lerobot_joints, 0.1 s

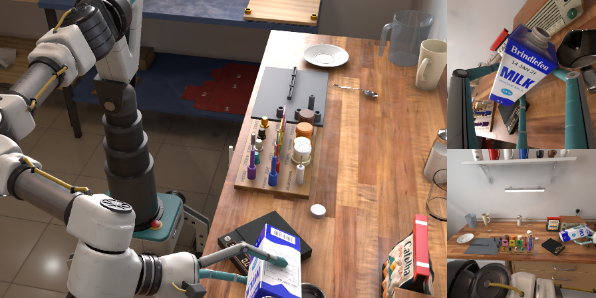R joints 114 100 -104 76 139 -57 108, 543 -691 1030, 81 39 -43, -33 -30 -89, 78, tips 0 -53 199, 34 22 199, -35 24 199. Torso joints 319. Base. Camera 582 -1231 1770, -16 76 -63, 98 21 0
{"j1.pos": 114.2, "j2.pos": 100.3, "j3.pos": -104.0, "j4.pos": 76.3, "j5.pos": 139.3, "j6.pos": -57.0, "j7.pos": 108.2, "grip.pos": 45, "thumb_x.pos": 0.0, "thumb_y.pos": -53.2, "thumb_z.pos": 199.1, "index_x.pos": 34.2, "index_y.pos": 22.1, "index_z.pos": 198.9, "middle_x.pos": -35.1, "middle_y.pos": 23.9, "middle_z.pos": 198.9, "t1.pos": 319.2, "forward.pos": 0.0, "left.pos": 0.0, "turn_left.pos": 0.0}

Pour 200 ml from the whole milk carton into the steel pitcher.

{"j1.pos": 114.0, "j2.pos": 100.8, "j3.pos": -103.8, "j4.pos": 76.9, "j5.pos": 139.4, "j6.pos": -56.8, "j7.pos": 109.3, "grip.pos": 36, "thumb_x.pos": 0.0, "thumb_y.pos": -29.4, "thumb_z.pos": 196.7, "index_x.pos": 30.6, "index_y.pos": 4.5, "index_z.pos": 196.9, "middle_x.pos": -31.2, "middle_y.pos": 4.9, "middle_z.pos": 196.9, "t1.pos": 319.3, "forward.pos": 0.0, "left.pos": -0.1, "turn_left.pos": 0.0}
